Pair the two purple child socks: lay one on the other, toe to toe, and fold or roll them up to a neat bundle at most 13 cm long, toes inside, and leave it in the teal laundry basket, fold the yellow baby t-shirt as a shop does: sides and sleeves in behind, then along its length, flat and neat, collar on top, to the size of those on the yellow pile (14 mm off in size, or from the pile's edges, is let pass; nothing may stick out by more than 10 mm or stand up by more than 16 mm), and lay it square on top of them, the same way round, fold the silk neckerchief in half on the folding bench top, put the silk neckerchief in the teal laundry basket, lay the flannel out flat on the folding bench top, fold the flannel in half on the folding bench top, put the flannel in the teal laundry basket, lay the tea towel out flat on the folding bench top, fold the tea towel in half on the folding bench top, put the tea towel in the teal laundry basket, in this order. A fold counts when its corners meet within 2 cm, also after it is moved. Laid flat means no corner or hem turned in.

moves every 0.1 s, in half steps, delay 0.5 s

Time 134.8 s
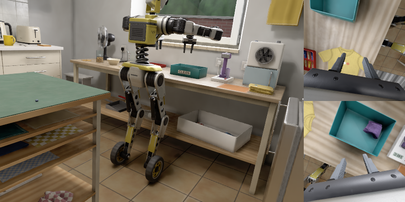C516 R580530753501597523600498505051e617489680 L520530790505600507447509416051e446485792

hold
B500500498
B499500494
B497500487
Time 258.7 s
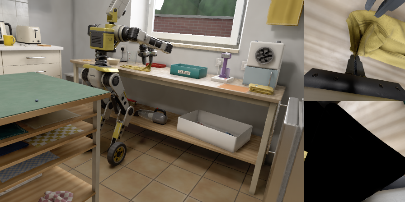C516 R490568791514596522574505433020e535523729 L505571817506599510410501543003e430510815

R514510488498504501500 L510524494502496499500
R509508492 L507518496
R507504496500502500500 L505512496502498499500
R504502499
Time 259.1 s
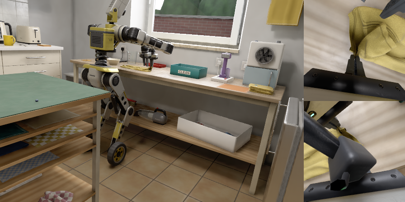C516 R494571788515597519572503430034e536523725 L508578815508599513408502540003e432513812

R502500499499500498503
hold
hold
hold
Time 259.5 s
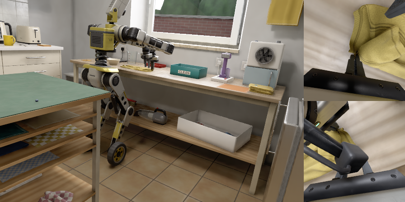C516 R497573786515597518570503429034e537523722 L510582814509599514408502538003e434516809

hold
R500506503500502503500
R501512504500504506500
R501516504500504506500
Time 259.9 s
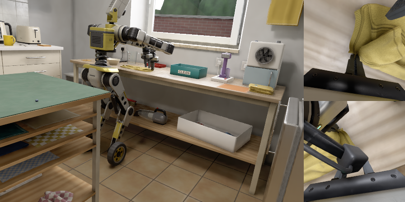C516 R497573786515597517570502428037e537523722 L510583814509598515407503538003e434516809

R503518503501506504500
R503520503501506504500e499504496
R501520504500504506500
R500518503498504504500
R500516503
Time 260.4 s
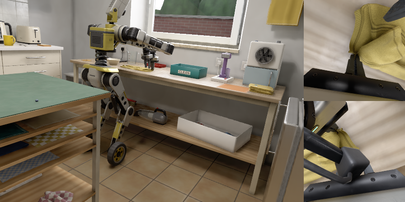C516 R498575786513598517568504427037e537524722 L510583814509598515407503538003e434516809

R498514501
R500512500
R500512500
R501510502
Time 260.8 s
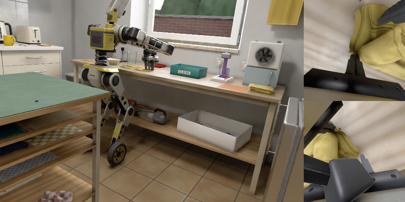C516 R498580787510598516565506424037e536526721 L510583814509598515407503538003e434516809

R500508500
R500506500
hold
hold
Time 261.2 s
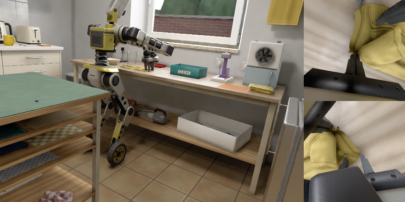C516 R498582787510598516565506424037e536527721 L510583814509598515407503538003e434516809

R500502500500500500494
R498502501500500500489
R497502503
R497504503500500500494
R497504503
R498504501500500500495
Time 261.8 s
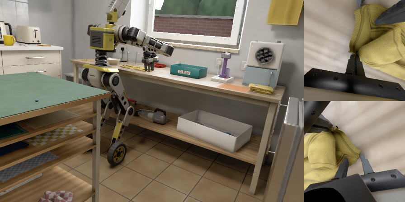C516 R498583787510598516565506424037e536527721 L510583814509598515407503538003e434516809

R498504504
R497504503497502500494
R497504503
R497504503500500500497
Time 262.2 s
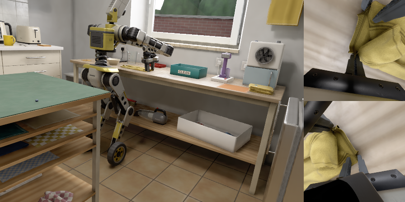C516 R497583788510598517565506424020e535528722 L510583814509598515407503538003e434516809

R497504503
R497506503
R497506503
R497504503
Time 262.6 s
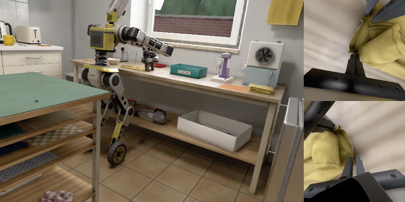C516 R497583789510598516564506424011e535528723 L510583814509598515407503538003e434516809

hold
hold
hold
hold
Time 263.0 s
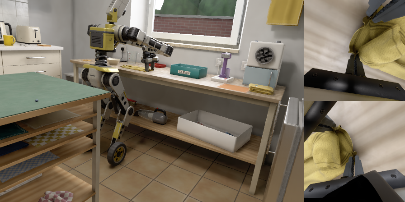C516 R496583789510598517565506424006e535528723 L510583814509598515407503538003e434516809

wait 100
R498500501 L498496501500502500500
R497492503500498500500 L497490503498502501500
R493484504499496498495 L495484504498502501500
R491478505499494498500 L494480505498504501500
R490472506 L490476506497504503500
R490470506500496500500 L488474508497504503500
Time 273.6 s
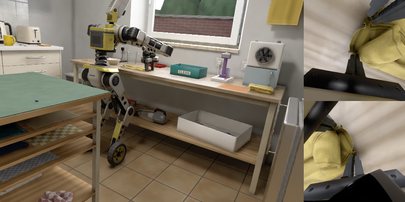C516 R496583790510598517565506424006e535528724 L510583814509598515407503538003e434515809

R488470508500494500500 L488474508497504503500
R487468509499494498500e500482521 L488472508497504503500
R487468509499494498500 L487472509497504503500
R485470510 L485472510498504501500
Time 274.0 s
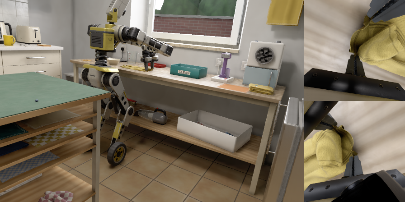C516 R494579791510598516567505426003e535527726 L508578815508599513408502540003e433513812

R483470511500496500500 L482472510497504500500
R480466514501494502500 L481468511496504501500e478480524
R476464515501492504500 L476464515494504500500e476478528
R470462517501492504500 L473462518493504498500e463480534
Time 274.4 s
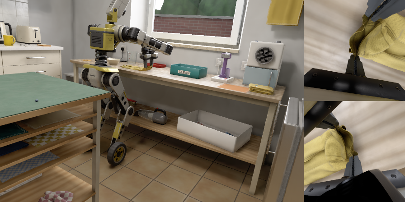C516 R492573792510598516570505428003e534524730 L506573817507599511410501543003e430510815

R467460520502494506500 L470460520492504496500
R466460521504494507500 L467460520490504495500
R466460521502494509500 L466460521492504494500
R466462521502492509500 L466462521492504494500
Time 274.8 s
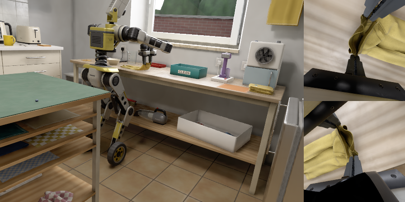C516 R487565795508598517573506432003e533521735 L501565819507599508411502546003e426506821

R466462521504492507500 L467464520490504495500
R469466519504494507500 L470464517492504496500
R473470518504496507500 L475470516493502495500
R478476514502496506500 L479476512495502494500
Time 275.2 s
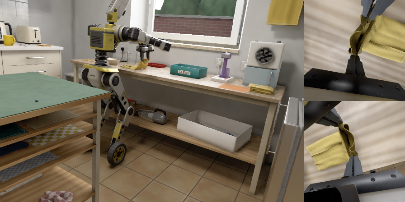C516 R480556800502598519576511435003e531519742 L494556824511599502413509548003e416503829

R483484511502496506500 L485484510
R490490506 L490488506497500500500
L496494501497500500500
R498498501 L498500501
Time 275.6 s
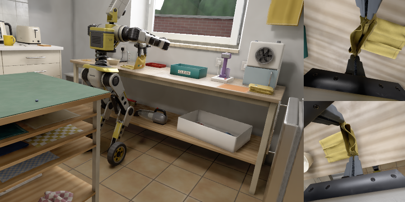C516 R474549803497598521578516439003e528516748 L489549828514599496414514549003e408501834

hold
hold
hold
hold
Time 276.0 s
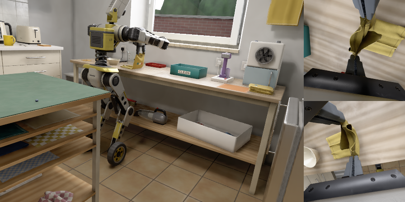C516 R471546805493597522578519441003e527516749 L486546829516598494415517549003e405501835

hold
hold
hold
hold
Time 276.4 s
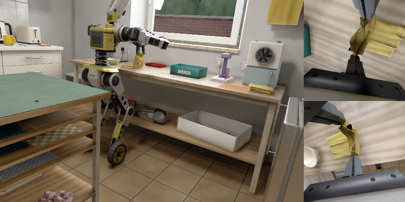C516 R471546806493597522578519441003e527516750 L486546829517598493415518550003e405501835

hold
hold
hold
hold
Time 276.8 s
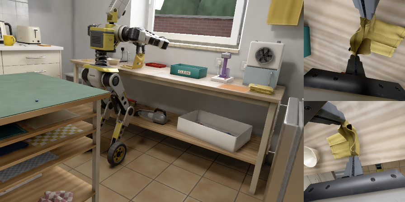C516 R471546806493597522578519441003e527516750 L485546829516598493415518549003e405501835

hold
hold
hold
hold
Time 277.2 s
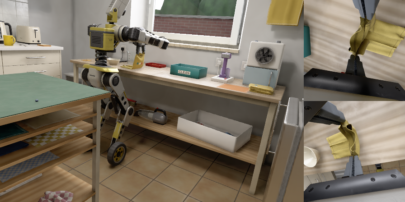C516 R471546806493597522578519441003e527516750 L486546829516598493415518549003e405501835

hold
hold
hold
hold
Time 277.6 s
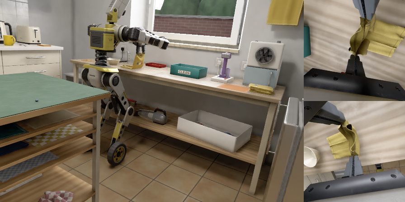C516 R471546806493597522578519441003e527516750 L486546829516598493415518550003e405501835

hold
hold
hold
hold
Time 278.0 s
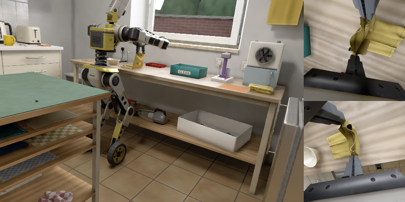C516 R471546806493597522578519441003e527516750 L486546829516598493415518550003e405501835

hold
hold
hold
hold
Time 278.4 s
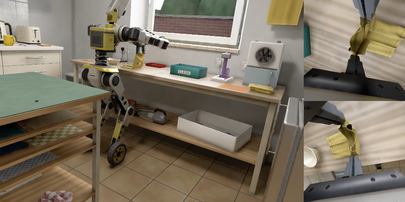C516 R471546806493597522578519441003e527516750 L486546829516598493415518550003e405501835

hold
hold
hold
hold
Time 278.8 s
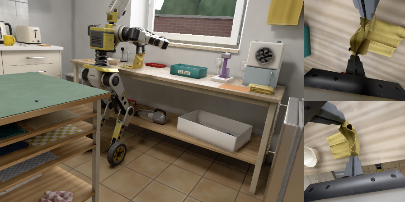C516 R471546806493597522578519441003e527516750 L486546829516598493415518549003e405501835

hold
hold
hold
hold
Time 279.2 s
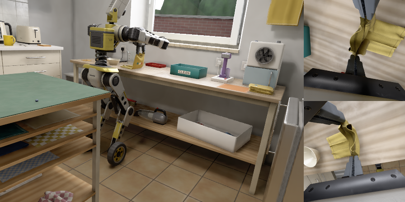C516 R471546806493597522578519441003e527516750 L486546829516598493415518549003e405501835

hold
R500496500e502490499 L500494500e499488498
R500484500e502478499 L500484500e498478501
R500470500e502468499 L500470500e500468500
R500458500e500460500 L500458500e500460500
R500448500e501452502 L500448500e500452500
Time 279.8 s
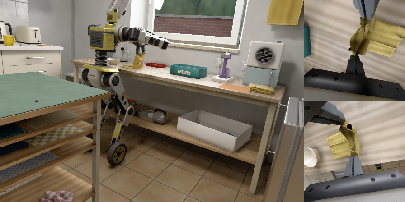C516 R471546806493597522578519441003e527516750 L486546829516598493415518549003e405501835

R500452500e500456503 L500452500e500456500
R500462500e498464501 L500462500e500466500
R500460500e500462500 L500460500e500462500
R500462500e500462500 L500462500e500462500
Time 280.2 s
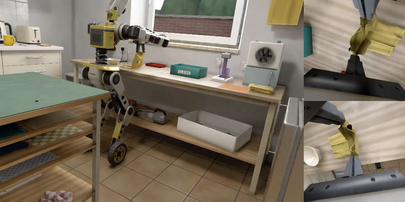C516 R471540806493597522578519441003e527509750 L485540830516598493415517549003e405495835

R499464498e500464500 L500464500e500464500
R500466500e500464500 L500466500e500464500
R500468500e500466500 L500468500e500466500
R500470500e500468500 L500470500e500468500
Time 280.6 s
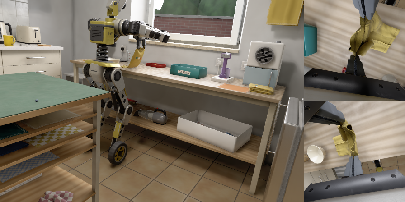C516 R471530806493597522578519441003e527500750 L486530830516598493415518549003e405486835

R500470500e500470500 L500470500e500470500
R500470500e500470500 L500470500e500472500
R500474500e500474497 L500474500e500474500
R500486500e500480497 L500486500e498480501
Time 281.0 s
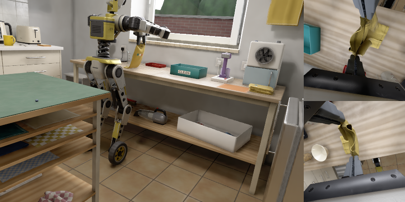C516 R471523806493597522578519441003e527492750 L486523829516598493415518550003e405478835

hold
hold
hold
hold
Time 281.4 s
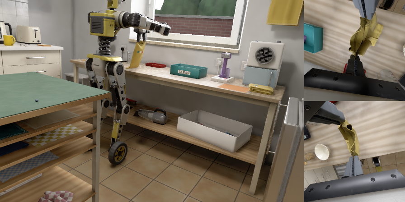C516 R470516806493597522578519441003e527486750 L486516830517598493415518549003e405472835

hold
hold
hold
hold
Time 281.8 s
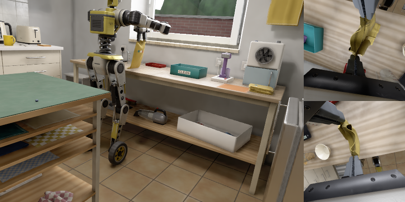C516 R471516805493597522578519441003e527485749 L485516829516598493415518550003e405471835

R498492501501498502500 L498492501500500497500
R494484502504498505500 L495484504498502494500
R493478504505498506500 L491476505496502493500
R491474505506496508500 L491474505495502491500
R490470506508494509500 L490470506494502490500
R490468506508494509500 L490468506494502490500
R488468508508496509500 L490466506494502490500
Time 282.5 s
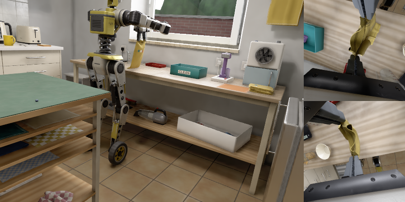C516 R470514806492597523578521442003e527485749 L485515830518598493415519550003e403470836

R488468508508496509500 L491466508494504490500
R491470508506496508500 L490470506494504490500
R492476506505496506500 L491476505495502491500
R493482504505496506500 L495482504498500494500
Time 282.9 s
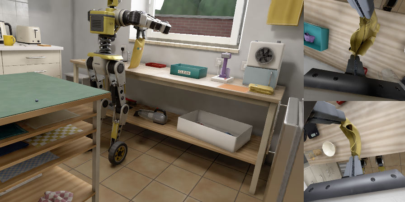C516 R468507807484594529579530446003e528484749 L483508831526596488418529550003e398470838

R496488501 L497488503497500497500
hold
hold
hold
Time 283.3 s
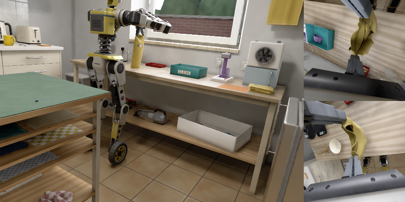C516 R466502809479592532579536449003e528482749 L481502833532593484421536550003e394469839

L500500500
hold
hold
hold
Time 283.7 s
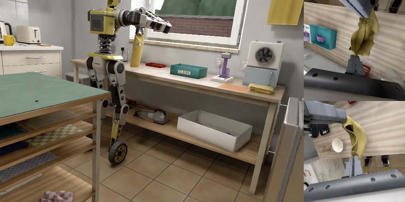C516 R465501809477592533578537451003e528482749 L480501833533593483422537550003e393469840

hold
hold
hold
hold
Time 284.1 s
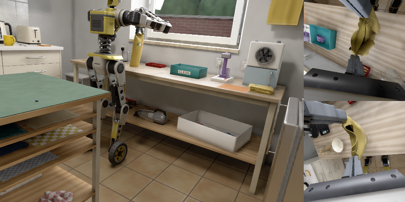C516 R465501809477592533578537451003e528482749 L480501833533593483422537550003e393469840

hold
hold
hold
hold
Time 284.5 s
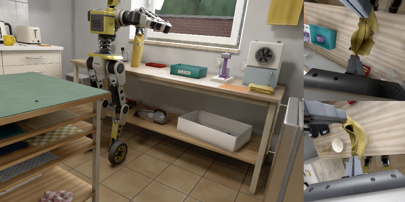C516 R465501809477592533578537451003e528482749 L480501833533593483422537550003e393469840

hold
hold
hold
hold
